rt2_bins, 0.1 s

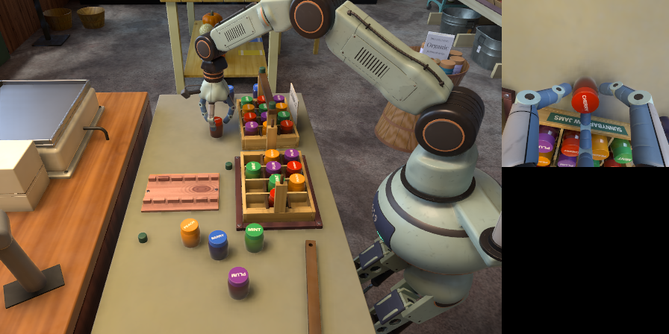R 500 -365 51, 0 0 -100, -19 -98 0, 49, tips 0 -33 146, 29 16 146, -28 17 146. Base. Camera 436 700 715, -4 -78 -63, -100 4 1

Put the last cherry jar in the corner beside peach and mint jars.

0 128 128 128 128 128 128 177 128 131 128 125 126 128 131 126 128 128 128 128
